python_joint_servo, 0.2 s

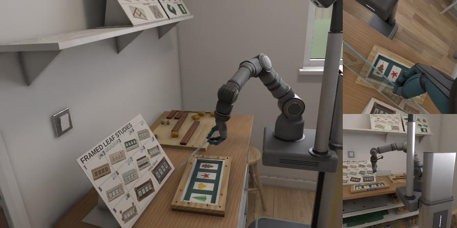R joints -12 34 60 86 -44 72 -82, 384 340 180, 75 -19 -63, -58 28 -77, 0, tips 12 33 104, 18 42 105, 3 44 104. Torso joints 558. Base. Camera 170 1364 702, 32 -88 -36, -95 -32 -7
arm.servo_j([-0.216, 0.595, 1.039, 1.509, -0.773, 1.257, -1.433])
arm.gripper.move(0.000)
arm.move_thumb(0.012, 0.033, 0.104)
arm.move_index(0.018, 0.042, 0.105)
arm.move_middle(0.003, 0.044, 0.104)
torso.move(0.558)
base.move(0.000, 0.000, 0.000)

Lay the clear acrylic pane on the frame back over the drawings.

arm.servo_j([-0.368, 0.667, 1.014, 1.492, -0.919, 1.239, -1.566])
arm.move_thumb(0.014, 0.049, 0.098)
arm.move_index(0.017, 0.033, 0.101)
arm.move_middle(0.003, 0.040, 0.103)
